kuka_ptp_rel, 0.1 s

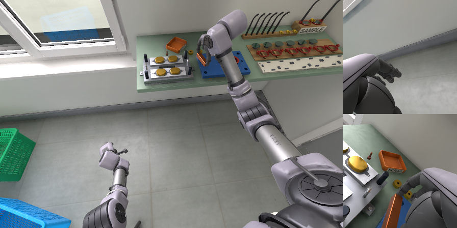R joints 36 38 97 25 -98 21, 568 -517 914, 0 0 -100, 93 -38 0, 50, tips 14 2 124, 24 90 126, 5 44 65, -12 41 58, -27 39 53. L joints 40 -14 4 -62 -16 62, 617 80 479, 0 0 -100, -100 0 0, 96, tips 15 12 123, 26 -105 124, 5 -106 125, -16 -106 122, -40 -102 103. Torso joints 288. Base. Camera 212 -41 1384, 39 -31 -87, -62 -78 0

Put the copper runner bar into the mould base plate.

R: PTP_REL {A1 1.19, A2 -0.54, A3 -1.02, A4 1.91, A5 0.36, A6 -3.85}
R: GRIP(35.2)
R: SET_middle({middle_x 0.0, middle_y 1.0, middle_z -0.6})
R: SET_ring({ring_x -0.2, ring_y 1.0, ring_z -2.0})
R: SET_little({little_x -0.2, little_y 1.0, little_z -2.0})
L: PTP_REL {A1 0.10, A2 0.03, A3 -0.20, A4 -0.30, A5 0.08, A6 0.33}
